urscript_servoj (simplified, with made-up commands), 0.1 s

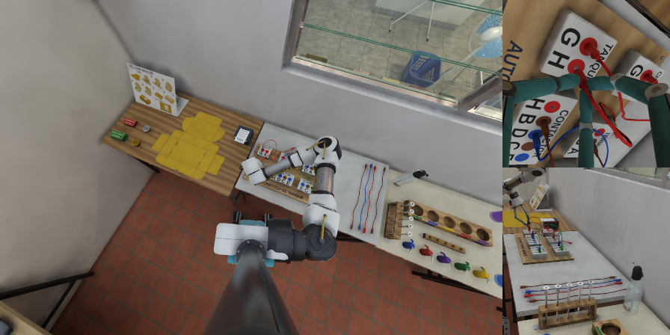R joints 84 18 -125 122 46 -81 135, 468 -15 116, 37 -16 -91, 87 -27 40, 6, tips 0 -14 200, 6 4 199, -6 3 199. Torso joints 511. Base. Camera 33 0 1208, 36 3 -93, 8 -100 0
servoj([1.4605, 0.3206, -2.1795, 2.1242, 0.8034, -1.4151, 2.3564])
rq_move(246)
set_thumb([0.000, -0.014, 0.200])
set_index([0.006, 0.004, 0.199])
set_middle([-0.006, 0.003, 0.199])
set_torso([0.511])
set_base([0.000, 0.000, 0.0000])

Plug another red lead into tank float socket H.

servoj([1.4578, 0.3489, -2.1907, 2.1112, 0.7834, -1.3878, 2.3308])
rq_move(255)
set_thumb([0.000, -0.007, 0.198])
set_index([0.003, -0.002, 0.198])
set_middle([-0.005, 0.000, 0.198])
set_base([0.000, 0.000, 0.0001])
